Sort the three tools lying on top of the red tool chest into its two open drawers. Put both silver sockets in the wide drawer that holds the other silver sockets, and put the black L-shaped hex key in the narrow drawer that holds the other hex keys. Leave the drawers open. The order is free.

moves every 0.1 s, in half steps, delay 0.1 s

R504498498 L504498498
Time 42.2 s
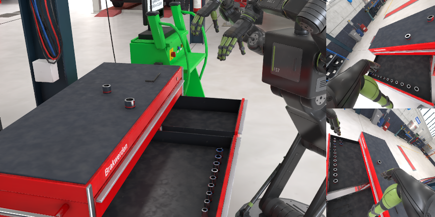C522 R551581689501600500413501450096t515488623i521606624m504606625r487607622l472604602e588568766 L569590621500600500587500550096t515512623i521394624m504394625r487393622l472396602e625545563

hold
Ri501500500r500489501l500498501
Ri502500500m501500500r500458494l502476507 L502498499
Rm502500500r502436467l506446496
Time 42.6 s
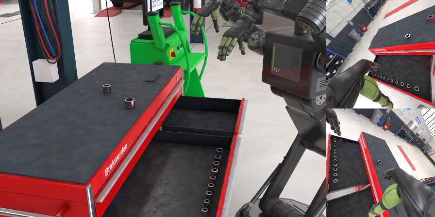C522 R551581689501600500413501450096t515488623i522605624m504606625r487600622l472603603e588568766 L569590621500600500587500550096t515512623i521394624m504394625r487393622l472396602e625545563

Rm502500500r503448447l507438468
Ri501500500r502476454l504461454
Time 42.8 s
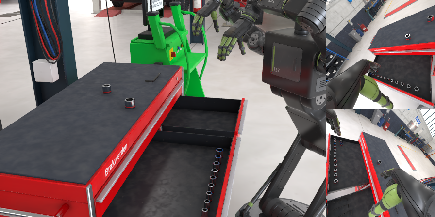C522 R551581689501600500413501450096t515488623i523605624m505606625r488552604l476565606e588568766 L569590621500600500587500550096t515512623i521394624m504394625r487393622l472396602e625545563

Rr501496475l502487462
Rr500500493l500501484
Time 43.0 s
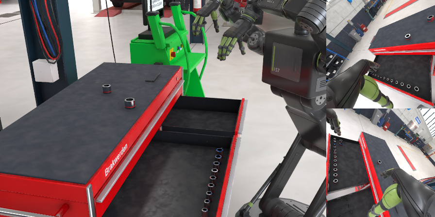C522 R551581689501600500413501450096t515488623i523605624m506606625r490540571l478538570e588568766 L569590621500600500587500550096t515512623i521394624m504394625r487393622l472396602e625545563

Rl501500495
Rr500500498
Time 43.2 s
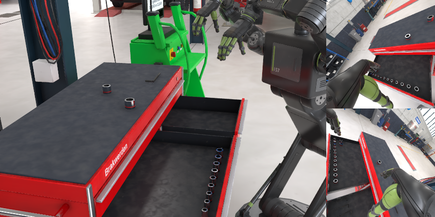C522 R551581689501600500413501450096t515488623i524605624m506606625r490540568l478539562e588568766 L569590621500600500587500550096t515512623i521394624m504394625r487393622l472396602e625545563

Rl500500498e516490502
Rl500500499e528484503
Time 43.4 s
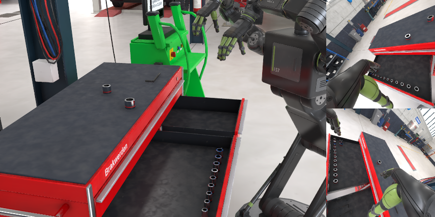C522 R551581689501600500413501450096t515488623i524605624m506606625r490540567l479539561e590567766 L569590621500600500587500550096t515512623i521394624m504394625r487393622l472396602e625545563

R497504499t500509501i500488501m500491500l500500499e521492504
R487524501t500512501i500485501m500488500e498514505
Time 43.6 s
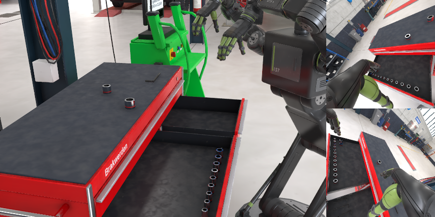C522 R551581689501600500413501450096t515488623i524605624m506606625r490540566l478539560e592566766 L569590621500600500587500550096t515512623i521394624m504394625r487393622l472396602e625545563

R475546502500502500500t500512501i500487500m500488500
R459568507500504500500t500511500i500496500m500488500
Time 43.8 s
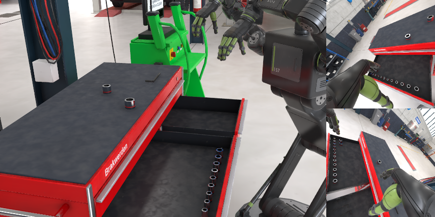C522 R549585689501600500413501450083t515497624i524592626m506597625r490540566l478539560e590569767 L569590621500600500587500550096t515512623i521394624m504394625r487393622l472396602e625545563

R450580505500504500500t500506500i500496500m500495500
R443584499501504502500t500505500m500495500e461568502
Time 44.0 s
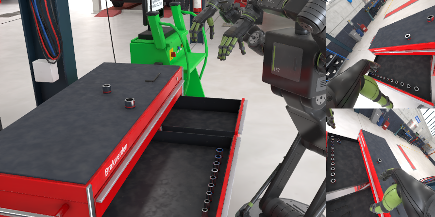C522 R544593690501600500413501451073t515503624i524590625m506590625r490540566l478539560e585578768 L569590621500600500587500550096t515512623i521394624m504394625r487393622l472396602e625545563

R439582490501506502500t500506500i500496500
R434576485501506502500t500501500i500499500e455556487
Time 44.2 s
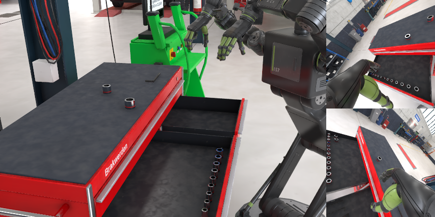C522 R537603689501600500412501452068t515505624i524588625m506589625r490540566l478539560e581584767 L568590621501600500587500550096t515512623i521394624m504394625r487393622l472396602e625545563

R432568480501506502500e425596468
R431556473501506502500e412618449
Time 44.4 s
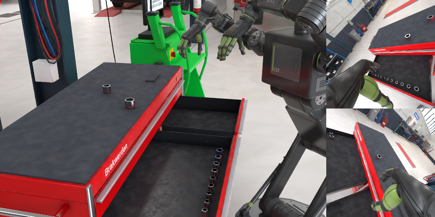C522 R530611688501600500411501454065t515507624i524587625m506588625r490540566l478539560e574593764 L569590621500600500587500550096t515512623i521394624m504394625r487393622l472396602e625545563

R432548469502506499500e425600444
R428540462502506499500e435578437
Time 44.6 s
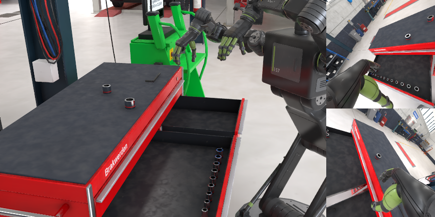C522 R523617684501600500410501456066t515506624i524587625m506588625r490540566l478539560e565605758 L569590621500600500587500550096t515512623i521394624m504394625r487393622l472396602e625545563

R423538455501508502500e440566428
R420532448501508502500
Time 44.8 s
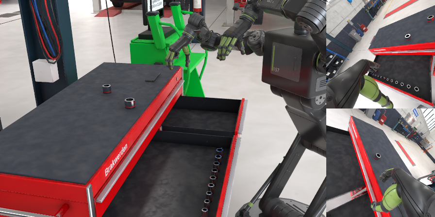C522 R515621680501600500409501458066t515506624i524587625m506588625r490540566l478539560e558612750 L568590621500600500587500550096t515512623i521394624m504394625r487393622l472396602e625545563

R418524444501508502500
R417520441501508502500
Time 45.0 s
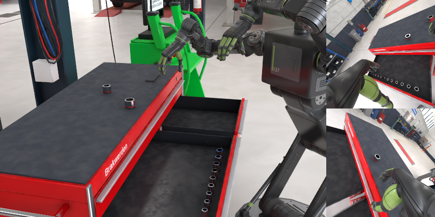C522 R506624674501600500408501460066t515506624i524587625m506588625r490540566l478539560e552616741 L569590621500600500587500550096t515512623i521394624m504394625r487393622l472396602e625545563

R417518441501510502500
R415518441499510503500
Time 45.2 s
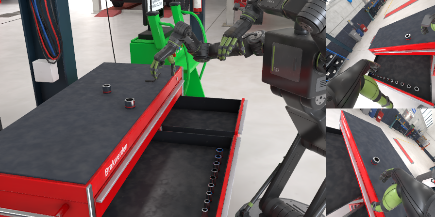C522 R497627667501600500407501463066t515506624i524587625m506588625r490540566l478539560e547618731 L569590621500600500587500550096t515512623i521394624m504394625r487393622l472396602e625545563

R416518443499508503500
R418518442499508503500e469502415
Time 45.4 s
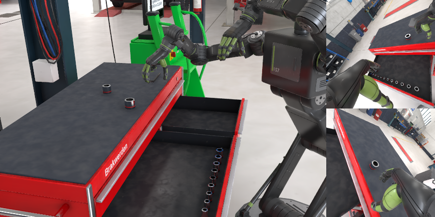C522 R487629660501600500406501466066t515506624i524587625m506588625r490540566l478539560e544618723 L569590621500600500587500550096t515512623i521394624m504394625r487393622l472396602e625545563

R418516442499508503500e472494412
R420516442499508503500e476482416
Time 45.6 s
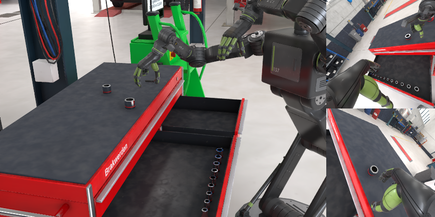C522 R478631654501600500405501469066t515506624i524587625m506588625r490540566l478539560e541618713 L569590621500600500587500550096t515512623i521394624m504394625r487393622l472396602e625545563

R424516446499508503500e479468424
R438514458499508503500e484468433
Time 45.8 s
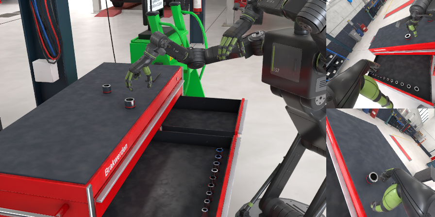C522 R470633647501600500404501471066t515506624i524587625m506588625r490540566l478539560e539614704 L569590621500600500587500550096t515512623i521394624m504394625r487393622l472396602e625545563

R454506470499506503500e491472449
R476502485e496484471
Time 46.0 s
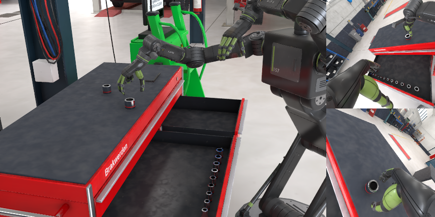C522 R463635643501600501404501473066t515506624i524587625m506588625r490540566l478539560e538611699 L569590620500600500587500550096t515512623i521394624m504394625r487393622l472396602e625545564

Re499494492
hold
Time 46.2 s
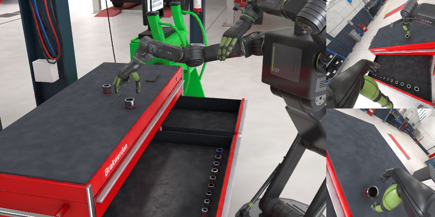C522 R461635641500600501403501474066t515506624i524587625m506588625r490540566l478539560e538610698 L569590620500600500587500550096t515512623i521394624m504394625r487393622l472396602e625545564

hold
hold
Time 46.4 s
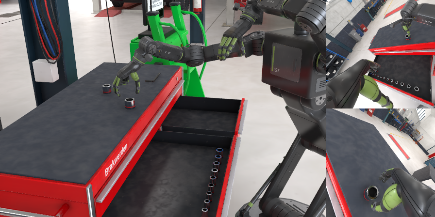C522 R461635641500600500403500474066t515506624i524587625m506588625r490540566l478539560e538610698 L569590621500600500587500550096t515512623i521394624m504394625r487393622l472396602e625545564

hold
hold
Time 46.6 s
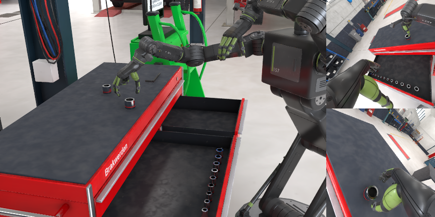C522 R461635641500600500403500474066t515506624i524587625m506588625r490540566l478539560e538610698 L569590621500600500587500550096t515512623i521394624m504394625r487393622l472396602e625545564

R505496498
hold
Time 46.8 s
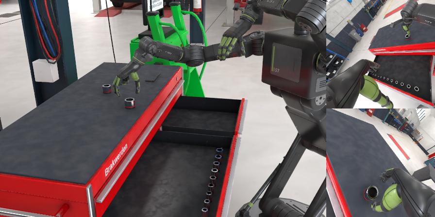C522 R461635641500600500403500474066t515506624i524587625m506588625r490540566l478539560e538611698 L569590621500600500587500550096t515512623i521394624m504394625r487393622l472396602e625545564

hold
hold
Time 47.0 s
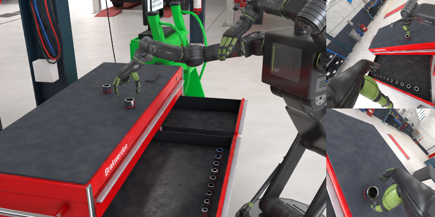C522 R461635641500600500403500474066t515506624i524587625m506588625r490540566l478539560e538611698 L569590621500600500587500550096t515512623i521394624m504394625r487393622l472396602e625545564

R506512499
R510528498t500504500i500496500m500496500
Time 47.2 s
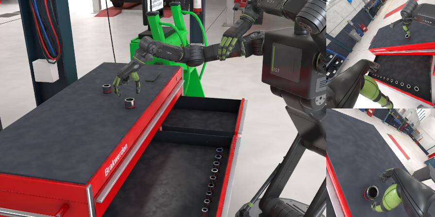C522 R461636641500600500403500474066t515506624i524587625m506588625r490540566l478539560e538611698 L569590621500600500587500550096t515512623i521394624m504394625r487393622l472396602e625545564

R510540498t500506500i500497500m500497500
R506540499t500504500i500497500m500496500
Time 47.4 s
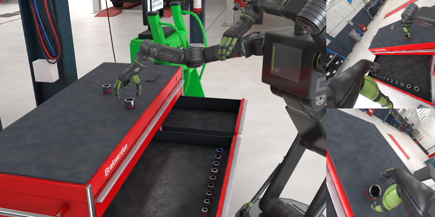C522 R462640641500600500403500474061t515509624i524584625m506585625r490540566l478539560e538614699 L569590621500600500587500550096t515512623i521394624m504394625r487393622l472396602e625545564

R504538500t500507500i500497500m500496500r500500499
R504530500t500499500i500499500m500499500r500501500
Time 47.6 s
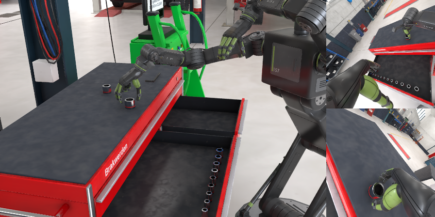C522 R462644641500600500403500474058t515511624i524584625m506584625r490540566l478539560e538615700 L569590621500600500587500550096t515512623i521394624m504394625r487393622l472396602e625545564

R504516498t500499500
Ri500501500
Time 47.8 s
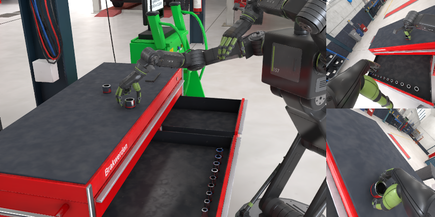C522 R462647641500600500403500474056t515511624i524583625m506583625r490540566l478539560e539617701 L569590621501600500587500550096t515512623i521394624m504394625r487393622l472396602e625545564

hold
Rt500505500i500495500m500495500
Ri500495500
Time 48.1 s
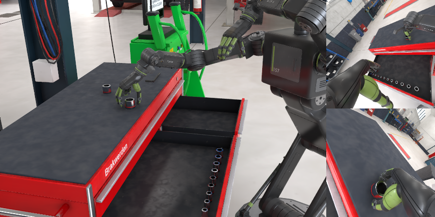C522 R462647641500600500403500474058t515510624i524583625m506583625r490541566l478539560e539617701 L569590621500600500587500550096t515512623i521394624m504394625r487393622l472396602e625545564

Rt500505500i500495500m500495500
Rt500504500i500495500m500495500
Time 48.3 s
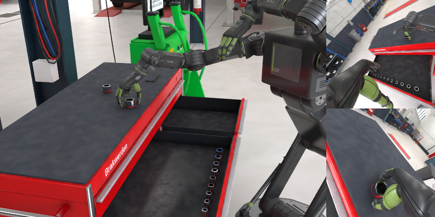C522 R462648641500600500403500474050t515515624i524579625m506579625r490541566l478539560e539617700 L569590621500600500587500550096t515512623i521394624m504394625r487393622l472396602e625545564

Rt500504500i500495500m500495500
Rt500504500i500495500m500495500
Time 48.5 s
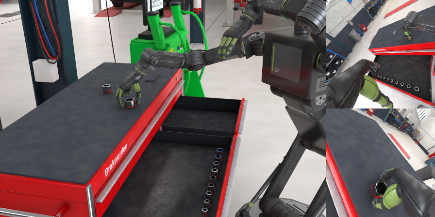C522 R462648641500600500403500474045t515516624i524576625m506577625r490541566l478539560e539617700 L569590621500600500587500550096t515512623i521394624m504394625r487393622l472396602e625545564

Rt500504500i500498500m500495500
Rt499500500i500500499m500495500
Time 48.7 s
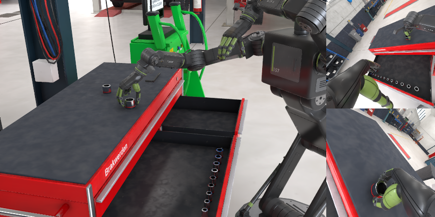C522 R462647641500600500403500474041t515518625i524575625m506573626r490541566l478539560e539617700 L569590621500600500587500550096t515512623i521394624m504394625r487393622l472396602e625545564

Rt500504499i500497499m500498499
Rt501513498i499493499m500495498r500500497l501501498
R504494500t502521496i499490499m500492497
